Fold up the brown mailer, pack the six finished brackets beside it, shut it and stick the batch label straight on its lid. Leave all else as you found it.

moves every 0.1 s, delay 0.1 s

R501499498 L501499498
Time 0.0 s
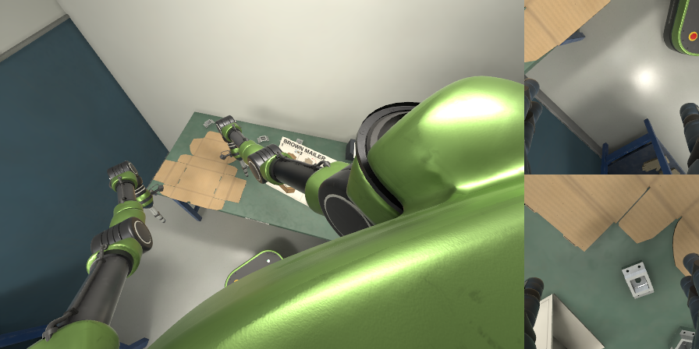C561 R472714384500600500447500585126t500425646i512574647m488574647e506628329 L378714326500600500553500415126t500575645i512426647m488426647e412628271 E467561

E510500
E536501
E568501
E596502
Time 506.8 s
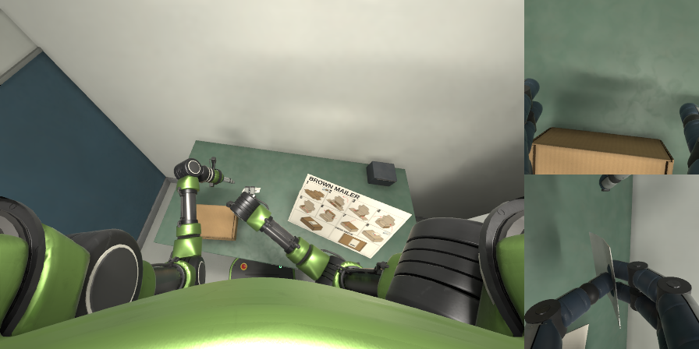C562 R488694333503562579502421562000t500494643i512505646m488505646e555655247 L447704353493595531599510493126t500575645i512426647m488426647e445655250 E500562

hold
L501500498
hold
hold
hold
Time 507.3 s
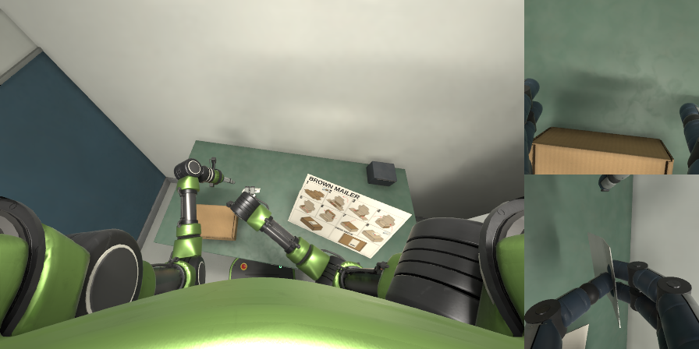C562 R489694333503562579502421562000t500494643i512505646m488505646e555655247 L448704352493595531599510493126t500575645i512426647m488426647e445655250 E500562

hold
B496506500
B489516500
R499499498 B481528500
B474537500
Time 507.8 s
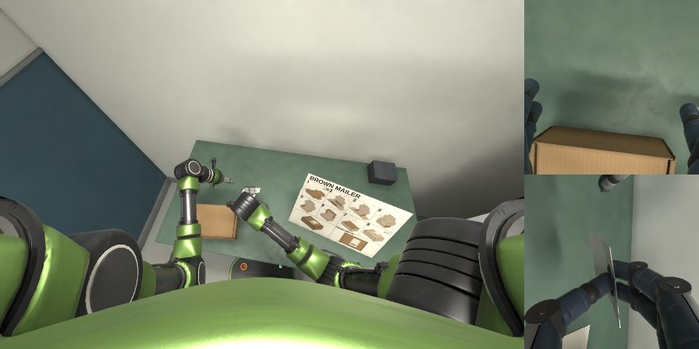C562 R487695332502562578502422562000t500494643i512505646m488505646e552655245 L447704351492595531599511493126t500575645i512426647m488426647e442655249 E500562

B469545500
B466550500
Rt500521488m500476485 L499499499 B464553499
B465551499
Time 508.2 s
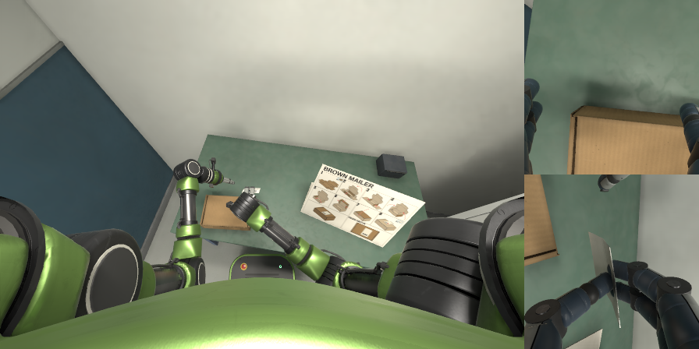C562 R488694333503562579502421562000t500494643i512505646m488505646e555655247 L447704352493595531599510493126t500575645i512426647m488426647e445655250 E500562

B468547500
B472541500
B478532500
B485522500
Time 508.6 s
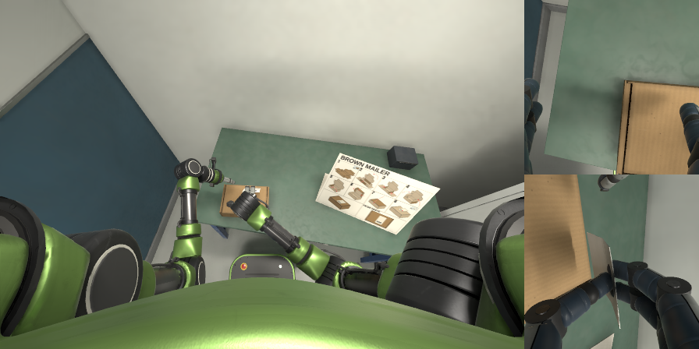C562 R489694334503562579502421562000t500494643i512505646m488505645e556655247 L448704353493595531599510493126t500575645i512426647m488426647e446655251 E500562

B493510500
hold
hold
hold
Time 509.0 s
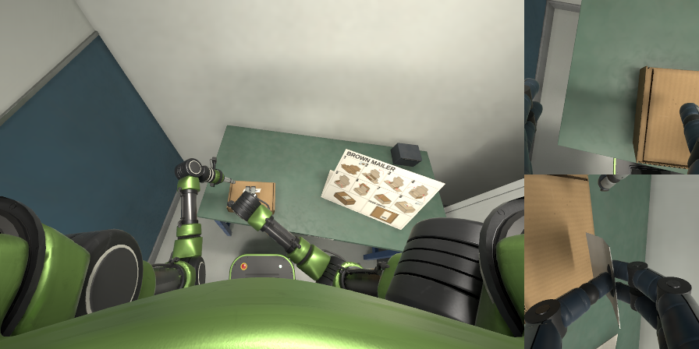C562 R490694334503562579502421562000t500494643i512505646m488505645e556655247 L449704353493595532599510493126t500575645i512426647m488426647e446655251 E500562

hold
hold
hold
hold
